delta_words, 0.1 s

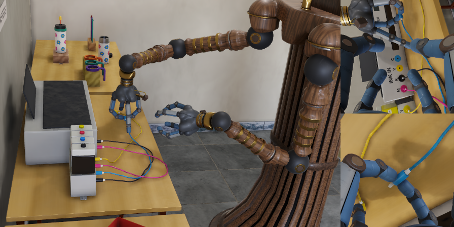R -140 921 1944, 0 100 0, -97 0 -24, 8, tips 0 -14 162, 126 0 173, 0 14 162, -123 0 175. L 43 834 1785, -83 28 49, 53 68 51, 66, tips 0 43 179, 42 0 179, 0 -42 179, -42 0 179. Base. Camera 959, 4 41 91, 100 -9 0

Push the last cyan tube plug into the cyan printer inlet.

R right 4 up 10 near 10 ccw 8 close 8t500504497i501500498m500493495r494500495 L right 0 open 1t500500500i500500500m500500500r500500500 B500500500
